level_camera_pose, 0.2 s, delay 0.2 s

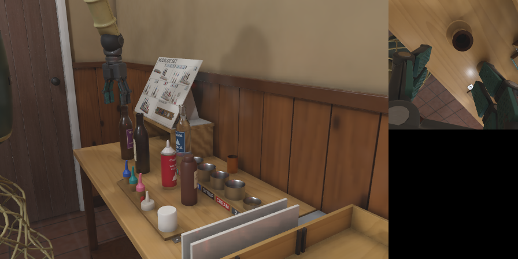R -313 218 1269, 1 100 1, 91 0 -41, 70. Camera 481, 0 26 96, 100 1 0
R422555567501600501591500459070

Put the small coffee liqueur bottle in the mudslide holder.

R424558571501600500591500459044
